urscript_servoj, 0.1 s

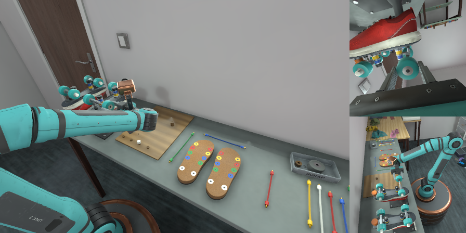R joints 22 -20 138 84 101 -119, 421 91 996, 16 99 0, -99 16 -1, 53. Camera -88 -463 1413, 74 33 -59, 37 -93 -5
servoj([0.3810, -0.3446, 2.4051, 1.4671, 1.7600, -2.0813])
rq_move(132)

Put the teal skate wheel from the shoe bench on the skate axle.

servoj([0.3337, -0.3520, 2.4106, 1.4912, 1.7187, -2.0754])
rq_move(155)
